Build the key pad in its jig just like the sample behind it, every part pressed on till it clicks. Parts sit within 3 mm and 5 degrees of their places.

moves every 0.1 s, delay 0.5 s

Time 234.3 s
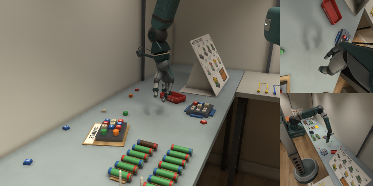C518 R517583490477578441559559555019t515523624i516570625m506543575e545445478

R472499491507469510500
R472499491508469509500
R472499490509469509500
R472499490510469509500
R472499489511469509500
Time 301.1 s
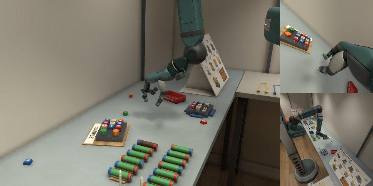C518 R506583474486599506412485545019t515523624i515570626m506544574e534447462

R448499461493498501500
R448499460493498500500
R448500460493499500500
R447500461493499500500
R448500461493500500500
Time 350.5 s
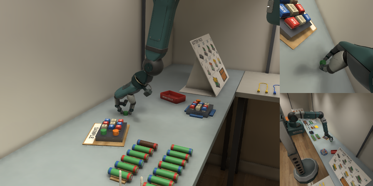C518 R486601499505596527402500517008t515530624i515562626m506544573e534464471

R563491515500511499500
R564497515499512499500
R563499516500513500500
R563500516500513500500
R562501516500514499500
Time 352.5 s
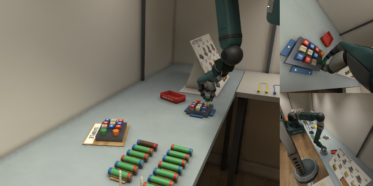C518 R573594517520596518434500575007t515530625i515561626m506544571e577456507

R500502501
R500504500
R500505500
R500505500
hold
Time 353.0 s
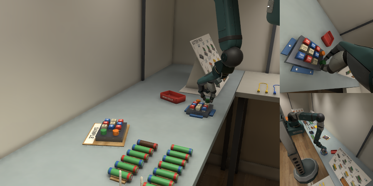C518 R573594517520596520433499574007t515530625i515561626m506544571e577457507

Rt501503499i501497499m500500499
Rt500501500i500499500m500500499
Rt500499500i500501500m500500501
Rt500497500i499503500m500500501
Rt500495500i499505500
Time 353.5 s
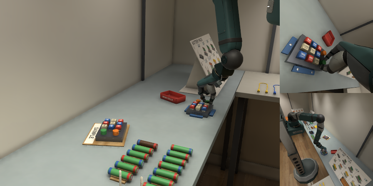C518 R573596518520596520433499574007t515530625i515561626m506544571e577459507

Rt500494500i499507500m500500501
Rt500498500i500505500m500500502
hold
hold
Rm500500501
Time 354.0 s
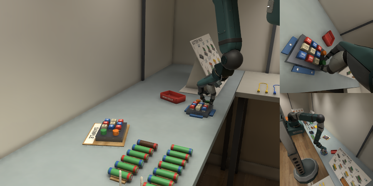C518 R573596518520596520433499574012t515527625i515564626m506544571e577459507

Ri500499500
hold
R500498500
R500493500
R500488500501501501500
R499489503502506506500
R497493507504510511500t500502500i500498500
R496498508504511512500
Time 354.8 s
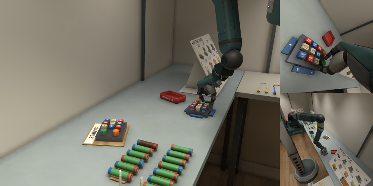C518 R573596518520596520433499574016t515525625i515568626m507544574e577459507

R497500507503509510500
R499501504502505506500t500501500
hold
hold
hold
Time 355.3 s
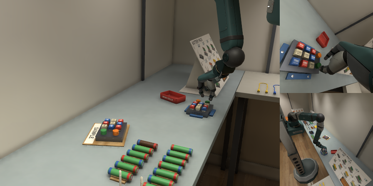C518 R571592520510597522444487582014t515526625i515567626m507544574e577458508

R499502500
R499504500
R500506500
R500507500
R500508501i500500499
R500509502t501499500
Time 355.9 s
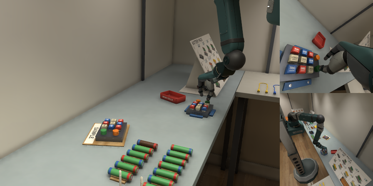C518 R571592521506597524448483584013t515527625i515566626m507544574e578460508

R499509502t501498501
R499508502t501497501
R499502503
R499497503t502496501
R499496501t501496501
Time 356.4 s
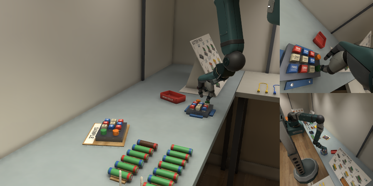C518 R571593521506597523448483584011t514529624i515566625m507544574e578461508

Rt500499500
hold
Rt499501500
R500498501t500494500i500507500
R500491500t500482500i500519500
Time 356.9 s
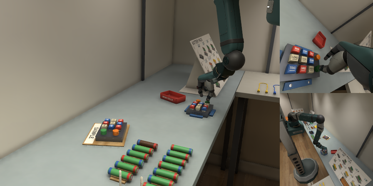C518 R571592521506597523448483584014t516526624i515566625m507544574e578460508

R500482499t500479500i500522500
R501471498
R502463496
R504465490
R506474484
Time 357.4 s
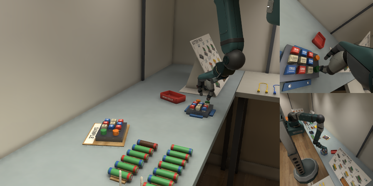C518 R571590521506597524448483584025t516520625i515574625m507544574e578458508

R507487482
R508497482
R505501488
R502501496
hold
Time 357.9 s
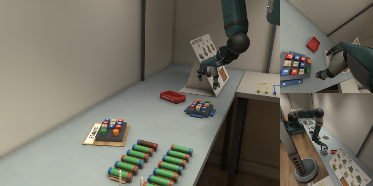C518 R573573516506597524448483584048t515504624i515589625m507544574e578442505

hold
hold
hold
hold
hold
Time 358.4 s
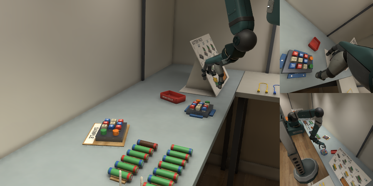C518 R575573512506597524448483584048t515504624i515589625m507544574e579443506

hold
hold
hold
hold
hold
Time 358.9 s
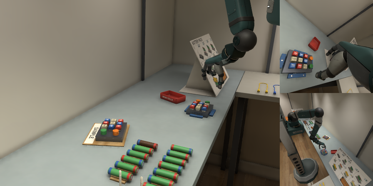C518 R575573512506597524448483584048t515504624i515589625m507544574e579443506

hold
hold
hold
hold
hold
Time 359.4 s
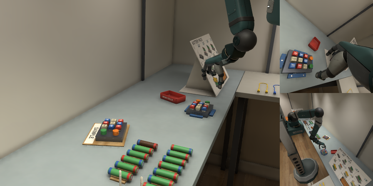C518 R575573512506597524448483584048t515504624i515589625m507544574e579443506

done
